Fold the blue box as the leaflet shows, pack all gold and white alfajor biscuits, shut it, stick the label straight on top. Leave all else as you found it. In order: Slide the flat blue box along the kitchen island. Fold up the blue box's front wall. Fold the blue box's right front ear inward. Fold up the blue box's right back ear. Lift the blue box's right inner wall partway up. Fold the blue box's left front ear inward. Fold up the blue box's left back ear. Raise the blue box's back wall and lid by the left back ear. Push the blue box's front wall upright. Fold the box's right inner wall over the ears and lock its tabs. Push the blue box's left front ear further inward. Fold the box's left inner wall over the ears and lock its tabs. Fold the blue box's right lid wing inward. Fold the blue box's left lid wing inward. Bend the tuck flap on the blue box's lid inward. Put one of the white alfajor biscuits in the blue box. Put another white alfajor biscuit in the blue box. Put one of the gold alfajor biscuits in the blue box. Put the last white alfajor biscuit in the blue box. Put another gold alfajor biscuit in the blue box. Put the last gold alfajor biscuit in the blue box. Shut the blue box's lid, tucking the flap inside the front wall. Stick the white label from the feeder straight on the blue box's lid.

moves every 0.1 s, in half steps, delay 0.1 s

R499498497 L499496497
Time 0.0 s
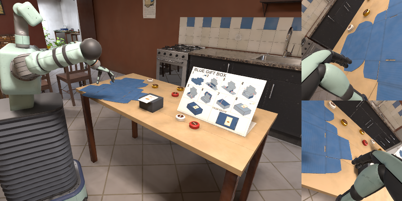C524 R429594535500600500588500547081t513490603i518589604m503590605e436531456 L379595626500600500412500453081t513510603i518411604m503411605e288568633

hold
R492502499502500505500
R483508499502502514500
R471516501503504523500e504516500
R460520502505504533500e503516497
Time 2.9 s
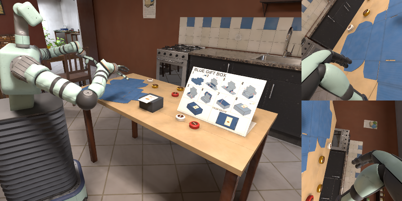C524 R464587542572565525493471595081t513490603i518589604m503590605e429584438 L379595626500600500412500453081t513510603i518411604m503411605e288568633

R478554445490532568500e491518496
R475542452490528557500e493516497
R477530459491522546500e492512499
R478522466491516535500e494510499
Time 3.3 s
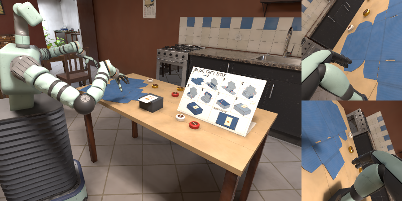C524 R459601529532594506529483594081t513490603i518589604m503590605e427589437 L379595626500600500412500453081t513510603i518411604m503411605e288568634

R483514473493512525500e496508500
R488508482495508517500e497506501
R493502490498504510500
hold
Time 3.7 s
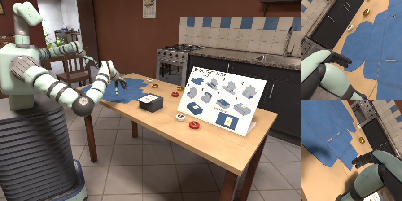C524 R455606523512599499540496591081t513490603i518589604m503590605e426591436 L379595626500600500412500453081t513510603i518411604m503411605e288568633

hold
hold
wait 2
R497494497
hold
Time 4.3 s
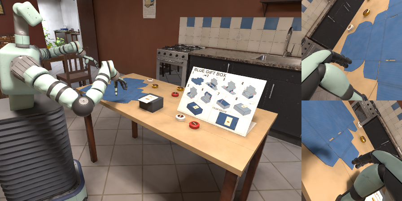C524 R455606523511599499541497591081t513490603i518589604m503590605e426590436 L379595626500600500412500453081t513510603i518411604m503411605e288568633

hold
hold
L501504494503516499500t500496501i500504501m500504500
L505512489505530498500t500490501i500510501m500510500
L506514487505534498500t500489501i500512501m500512500
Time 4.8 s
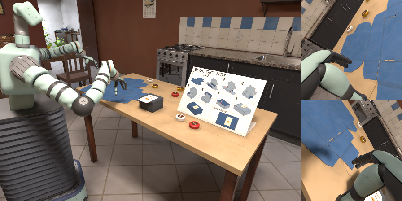C524 R454605523511599499541497591081t513490603i518589604m503590605e426590436 L380595625500600501409500458081t513510604i518412605m503411605e288569633

L506512487504536500500t500487500i500512500m500512500
L506512487504536500500t500489500i500511500m500512500
L506512487505534498500t500489500i500511500m500512500e506534492
L506512487503536497500t500494500i500503500m500503500
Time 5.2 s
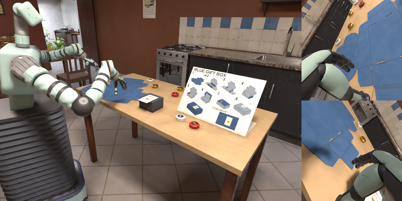C524 R454605523511599499541497591081t513490603i518589604m503590605e426590436 L381599623501600504401502484056t513495605i518427606m503426605e288575632

L506512487503536497500t501480497i500511498m500506499
L506514487505534498500t500497500i500502500m500502500
L506514487504534500500t501488498i500510499m500507499
L506512487504536500500t499507501i500497501m500500501
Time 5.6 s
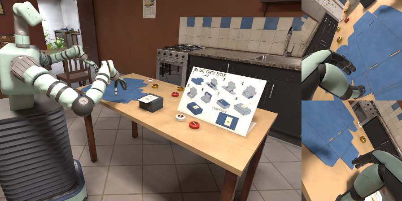C524 R454605523511599499541497591081t513490603i518589604m503590605e426590436 L383603621505600507401504511032t513480604i518437605m504434605e289581630

L503510488505534498500i500497500m500499500
L501506492503520499500
hold
Lt500501500
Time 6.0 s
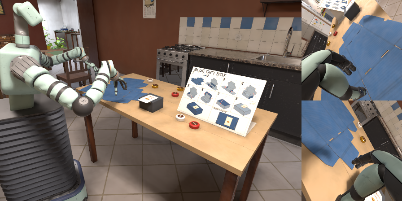C524 R454605523511599499541497591081t513490603i518589604m503590605e426590436 L384605619507599508406504534039t512486605i518435605m503434605e291583630

hold
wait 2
L498496499e505508498
L496494498
hold
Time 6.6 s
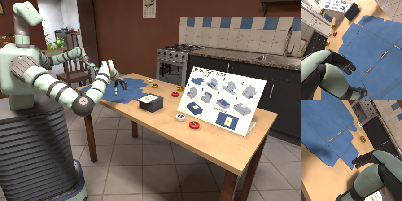C524 R454605523511599499541497591081t513490603i518589604m503590605e426590436 L384605619507599508406504534040t512487605i518435605m503434605e291584629

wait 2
L499498497
R498498499
R498500499e492496503 Le502498495
Re486490502 L498498499e500496489
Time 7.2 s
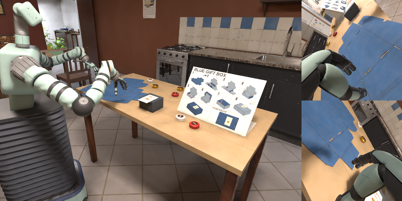C524 R454606523511599499541497591081t513490603i518589604m503590605e426590436 L384605618507599508406504534040t512487605i518435605m503434605e291584629

Re481488503 Le499494487
Re479488502 Le500494485
Re479482502 Le499490482
Re477480503 Le500488480
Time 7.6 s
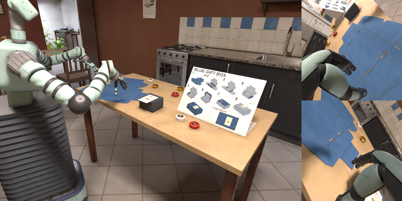C524 R454605523511599499541497591081t513490603i518589604m503590605e422587436 L384605618507599508406504534040t512487605i518435605m503434605e290582627

Re477480503 Le500488480
Re477480503 Le500486480
Re479478504 Le500486480
Re479476504 Le500484480
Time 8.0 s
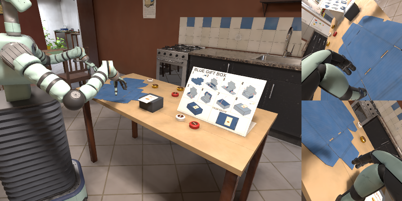C524 R454606523511599499541497591081t513490603i518589604m503590605e417583436 L384605619507599508406504534040t512487605i518435605m503434605e289579622

R499498497e479474504 Le500482480
Re481474505 Le501482478
Re482476505 Le500484480
Re487480505 L499496497e502486486
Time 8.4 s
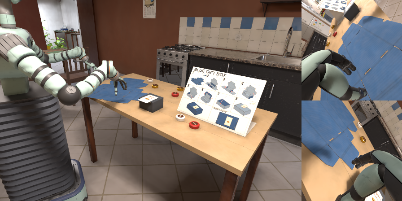C524 R454606523511599499541497591081t513490603i518589604m503590605e412577436 L384605619507599508406504534040t512487605i518435605m503434605e289575618

R498496499e489484504 Le500488489
Re492488503 L498496499e501490492
R499494497 L498494499e502494495
Le501498498
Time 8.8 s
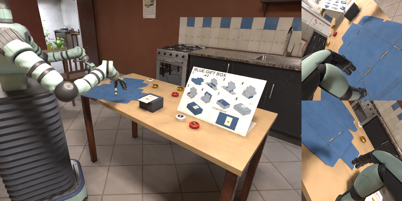C524 R454606523511599499541497591081t513490603i518589604m503590605e410573437 L384605618507599508406504534040t512487605i518435605m503434605e289572615

hold
R500496500
hold
hold
hold
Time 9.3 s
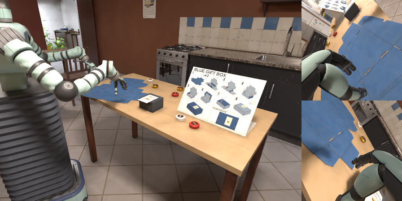C524 R455606523511599499541497591081t513490603i518589604m503590605e410573437 L384605618507599508406504534040t512487605i518435605m503434605e289572615

B504501506
B514503520
B526506536
B535509550
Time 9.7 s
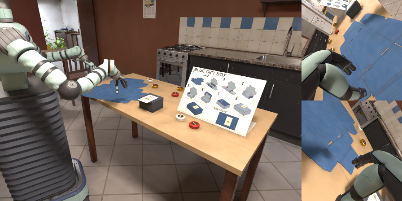C524 R456605530511599500537496593081t513490603i518589604m503590605e414573441 L381604623507599509405504530040t512487605i518435605m503434605e288572616

B542511560
B545512564
B544512563
B539511557
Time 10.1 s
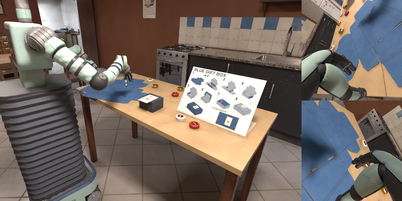C524 R463606571510599501519497598081t513490603i518589604m503590605e435573472 L373605648504599510401503511040t512487605i518435605m503434605e281572622

B531509545
B522506530
B510502514
hold
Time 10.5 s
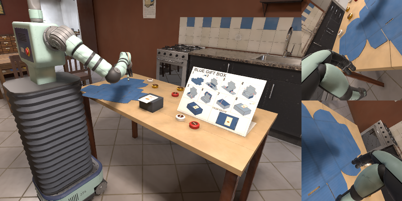C524 R461606597510599502507497600081t513490603i518589604m503590605e448573498 L363605663504599510400504499040t512487605i518435605m503434605e274572625

hold
hold
L503500503
hold
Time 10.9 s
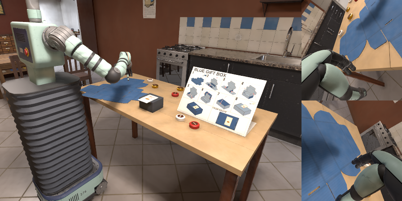C524 R461605595511599503507496600081t513490603i518589604m503590605e449573499 L362605661504599511400504499040t512487605i518435605m503434605e274572625

hold
hold
hold
R498496495
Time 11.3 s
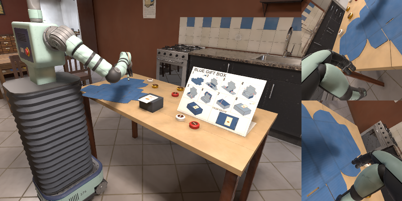C524 R462605596510599503507497600081t513490603i518589604m503590605e449573500 L363605662503599510400504499040t512487605i518435605m503434605e274572626

R500498496t500502501i500498501m500498500 L502498496
R503504479504492502500t500507501i500493501m500492500 L515506485498504495500
R506512457507484503500t500511501i500489501m500488500 L530512472495508491500
R510516443510482507500t500513500i500488500m500488500 L538514464496508489500
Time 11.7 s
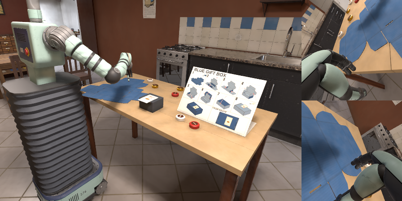C524 R462607593510599505503495600078t513494604i518584605m503585605e449573497 L365606660506599509400506501040t512487605i518435605m503434605e275573625

R509516440510482507500t500512500i500489500m500488500 L539514460496508489500
R508516442510480507500t500512500i500489500m500488500 L537516460496508489500
R507516444510480507500t500506500i500497500m500498500 L538518464496508489500
R508516447508482506500t501519498i500489499m500494499 L537518466494508489500
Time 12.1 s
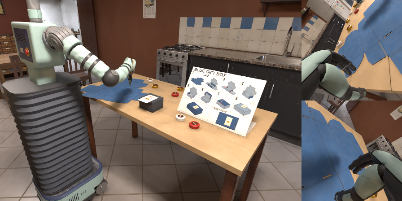C524 R464611581503599514489487598048t513509605i518570606m503570605e449572483 L374611651514599505401514507040t512487605i518435605m503434605e280578622

R508518447508482506500t500503500i500497500m500496500 L538516464494508489500e527526479
R507516444509480504500t500511498i500492499m500494499 L538516464494510489500e529526478
R507516444509480504500t499495500i500501500m500498500 L536516463496510489500
R507518444508482506500 L536516463497508488500
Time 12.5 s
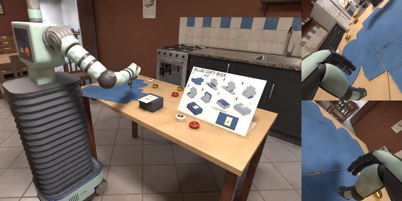C524 R466615569497598521475479595033t513519604i518563605m503565605e447571473 L384615644523597499404523513040t512487605i518435605m503434605e286583618

R506518446508482506500t500494501 L535516465496508489500
R506522452508482506500 L531524470495506491500
R504530460507484505500 L524532476497504492500
R502540477504492502500 L513538486498504495500
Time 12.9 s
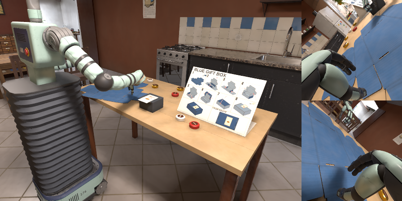C524 R467620558489596527464471589039t513513604i518565605m503565605e443572467 L392620636530595495406530518040t512487605i518435605m503434605e291587614

R500544491 L502540496
R498528499 L498526499
hold
hold
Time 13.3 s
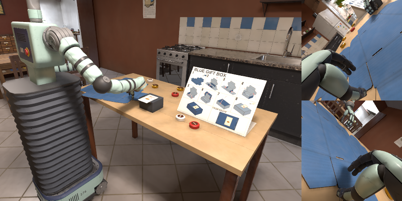C524 R468628556488595527462470588040t513513604i518565605m503565605e441576469 L393628635531595493407532519040t512487605i518435605m503434605e294590611

hold
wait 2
L497498501
R497496501 L497498503
hold
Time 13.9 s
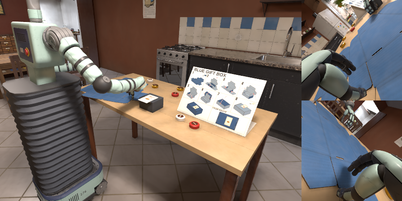C524 R468628556488596527462471588040t513513604i518565605m503565605e441576469 L393628635531595494407532519040t512487605i518435605m503434605e294590611

hold
hold
R499516502 L499514502500498500500
R499530506 L499530502
R495520515502502501500 L504520491
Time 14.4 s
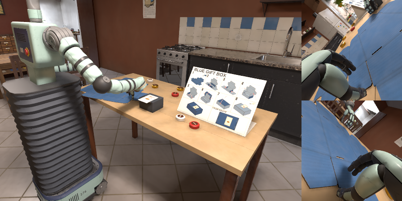C524 R468630556488596527462470588040t513513604i518565605m503565605e440577470 L393629636531595494407532518040t512487605i518435605m503434605e294590611

R491504520502504501500 L506506481502504501500
R489506519500504500500 L507506479t502501500
R487506514 L505506485500502500500
R464506497498490499500 L491504492498504499500t505502500
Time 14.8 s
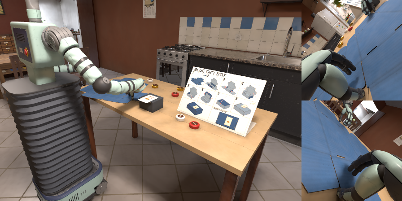C524 R466631560489595528464470588040t513513604i518565605m503565605e440578473 L394631633530595494407531520039t509486604i518435605m503434605e296590610

R438506482496480498500 L473504497497508501500t506503501
R424506473496476498500 L465504504500506500500
R418504473496474498500t505498501 L467502511500504500500t505506501e482500496
R418504477497476501500t506497501 L472502518t503509501
